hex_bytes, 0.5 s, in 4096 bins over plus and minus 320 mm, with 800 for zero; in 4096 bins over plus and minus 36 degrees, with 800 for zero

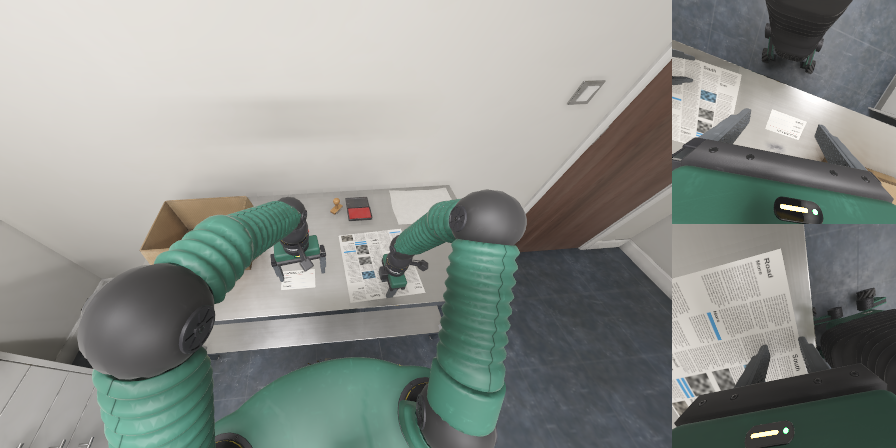R 185 808 359, 0 100 0, 14 0 -99, 50. L -100 636 329, 0 100 0, -98 0 -22, 110. Base. Camera 1638, 0 78 63, 100 0 0

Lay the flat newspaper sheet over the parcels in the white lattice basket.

7F97FD80F7F07F87F88C0800800800800800800000800800800
